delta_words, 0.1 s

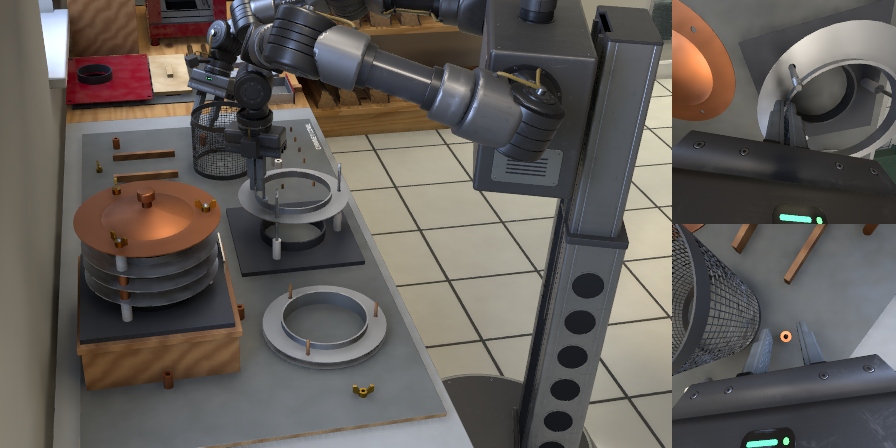R -283 956 1959, -27 87 -42, -85 -1 53, 34. L -125 897 1580, 2 100 -1, 97 -2 -24, 3. Base. Camera 1019, 2 53 85, 100 -3 0

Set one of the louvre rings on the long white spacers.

R right 1 up 1 L right 1 down 35 tipaway 0 close 3 B500500500
